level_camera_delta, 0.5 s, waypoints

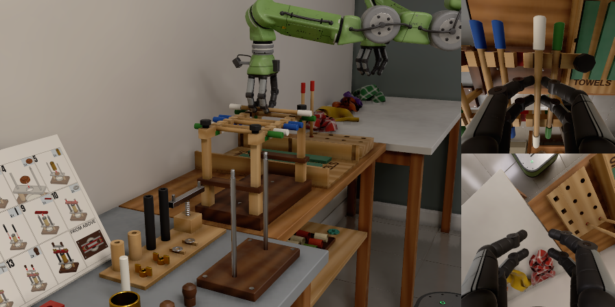R 537 264 2132, -3 100 -2, -90 -3 -44, 33, tips 18 -25 146, 18 25 147, -18 24 146, -18 -25 147. L 84 284 1527, -1 100 1, 49 0 87, 6, tips 18 11 146, 18 -12 146, -18 -12 146, -18 10 146. Base. Camera 1301, 0 26 96, 100 2 0

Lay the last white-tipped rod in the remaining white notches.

R500500500500500500499t500499500i500500500m500499501r500501500 L500518500500500500494t500489495i501519491m501519491r501484492 B499500500
